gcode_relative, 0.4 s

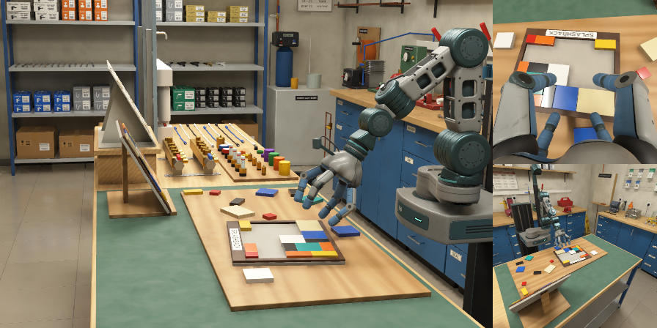R 492 150 91, 57 2 -82, -61 -66 -44, 93, tips 0 -56 158, 56 0 157, 0 56 158, -55 0 157. Base. Camera 1061 1698 563, -24 -95 -22, -97 24 1

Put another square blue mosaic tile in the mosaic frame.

G91 G1 X-47.8 Y-16.0 Z-11.7 A-2.0 B7.2 C3.2 S95.2
